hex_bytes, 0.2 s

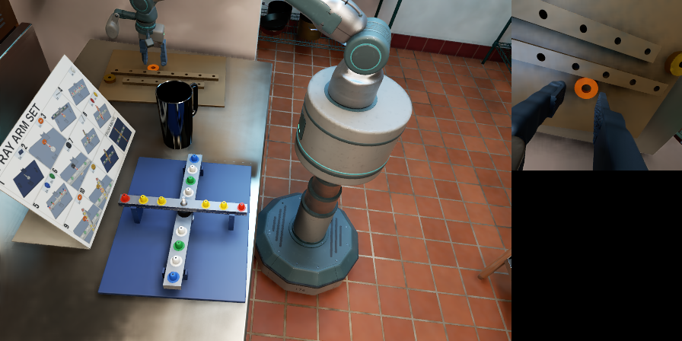R -319 835 1204, -11 99 10, -99 -11 -3, 50. Base. Camera 1777, 7 76 64, 100 -10 0

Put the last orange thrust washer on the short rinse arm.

800800800800800800710800800800
